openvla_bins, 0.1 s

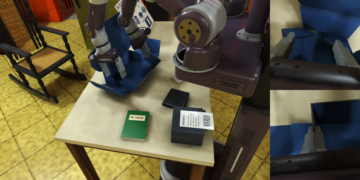R 71 -188 1042, 53 68 51, -39 72 -57, 3. L -93 -76 915, 33 80 51, -77 -8 63, 94. Base. Camera 634, -11 -75 -66

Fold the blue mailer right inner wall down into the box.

124 128 133 127 127 134 15 128 128 128 128 128 128 255 128 128 128
